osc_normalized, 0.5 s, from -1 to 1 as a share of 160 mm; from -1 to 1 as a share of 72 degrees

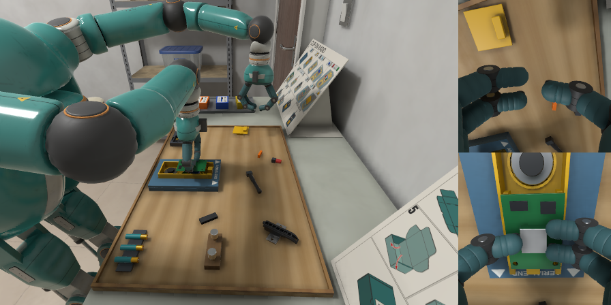R 428 18 50, -1 -2 -100, -2 100 -2, 19, tips 0 -19 129, 12 17 131, -12 17 130. L 612 236 115, 0 0 -100, 94 -35 0, 11, tips 0 15 130, 12 -13 131, -12 -14 130. Base. Camera 553 -517 430, -4 84 -54, 100 4 -2

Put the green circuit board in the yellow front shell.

[0.003, -0.002, -0.033, -0.002, 0.001, 0.000, 0.76, 0.000, 0.000, 0.000, 0.000, 0.000, 0.000, 0.000, 0.000, 0.000, 0.000, 0.000, 0.000, 0.000, 0.000, 0.000, 0.84, 0.000, 0.000, 0.000, 0.000, 0.000, 0.000, 0.000, 0.000, 0.000, 0.000, 0.000, 0.000]
